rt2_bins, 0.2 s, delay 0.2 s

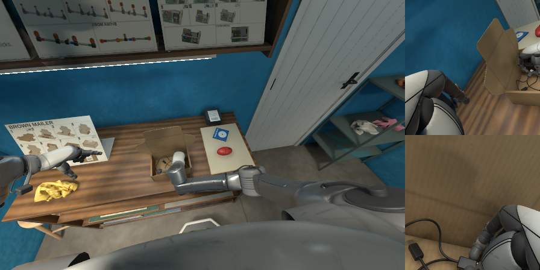R 546 87 843, 25 18 -95, 94 -27 20, 3, tips 18 38 122, 19 64 124, 7 49 68, -11 46 61. L 458 426 1092, 11 -9 -99, -76 64 -14, 73, tips 9 10 133, 16 -112 134, 6 -47 80, -11 -43 71. Base. Head -10 52. Camera 128 -9 1622, 60 -11 -79, -17 -99 0

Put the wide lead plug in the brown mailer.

0 128 128 128 128 128 128 245 128 126 128 128 130 128 128 128 128 128 128 128 128 128 128 128 128 128 76 128 128 128 128 128 128 128 128 128 128 128 128 128 128 128 128 128
